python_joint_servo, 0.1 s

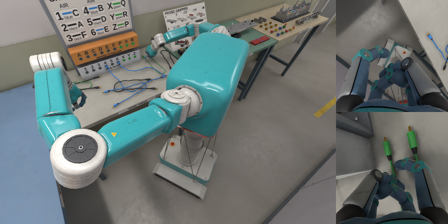R joints 50 63 -60 103 -141 62 66, 565 -341 871, 61 -7 -79, -79 8 -61, 0, tips 0 16 97, 15 0 123, 0 -16 73, -15 0 123. L joints 91 99 -71 114 -71 85 17, 405 397 1115, 19 -7 -98, 92 -33 20, 0, tips 0 -16 97, 15 0 123, 0 15 73, -15 0 123. Torso joints 447. Base. Camera -91 602 1597, 27 -56 -78, -89 -46 1
right.servo_j([0.866, 1.105, -1.044, 1.806, -2.454, 1.088, 1.154])
right.gripper.move(0.000)
right.move_thumb(0.000, 0.016, 0.097)
right.move_index(0.015, 0.000, 0.123)
right.move_middle(0.000, -0.016, 0.073)
right.move_ring(-0.015, 0.000, 0.123)
left.servo_j([1.581, 1.722, -1.242, 1.998, -1.246, 1.485, 0.301])
left.gripper.move(0.000)
left.move_thumb(0.000, -0.016, 0.097)
left.move_index(0.015, 0.000, 0.123)
left.move_middle(0.000, 0.015, 0.073)
left.move_ring(-0.015, 0.000, 0.123)
torso.move(0.447)
base.move(0.000, 0.000, 0.000)

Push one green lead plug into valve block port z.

right.servo_j([0.872, 1.088, -1.047, 1.767, -2.449, 1.071, 1.136])
right.move_thumb(0.000, 0.023, 0.085)
right.move_index(0.016, 0.000, 0.123)
right.move_middle(0.000, -0.017, 0.079)
right.move_ring(-0.016, 0.000, 0.123)
left.move_thumb(0.000, -0.023, 0.084)
left.move_middle(0.000, 0.017, 0.078)
